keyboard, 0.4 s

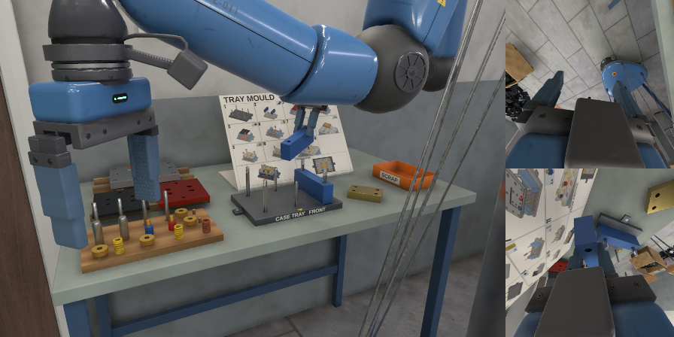R 149 220 1017, -24 94 -25, 82 6 -57, 30. L -138 142 310, 0 100 0, 35 0 94, 94. Base. Camera 384, 0 31 95, 100 1 0

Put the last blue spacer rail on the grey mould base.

R> a47 r3 s47 k3 q16 x14
